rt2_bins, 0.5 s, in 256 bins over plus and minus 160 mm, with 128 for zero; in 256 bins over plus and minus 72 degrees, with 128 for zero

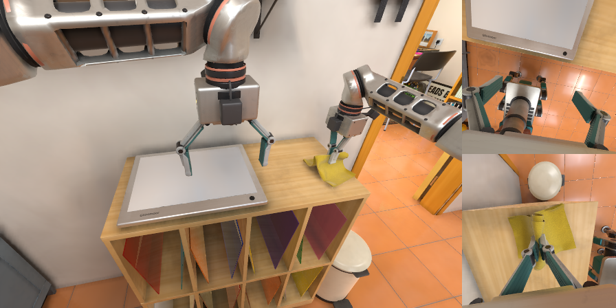R 666 -481 909, 3 0 -100, -99 -14 -3, 3. L 489 -78 1072, 0 0 -100, 0 -100 0, 144. Camera 151 -18 1351, 80 -16 -58, -20 -98 0

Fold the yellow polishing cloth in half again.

0 165 146 168 132 99 127 255 128 128 128 128 128 128 0
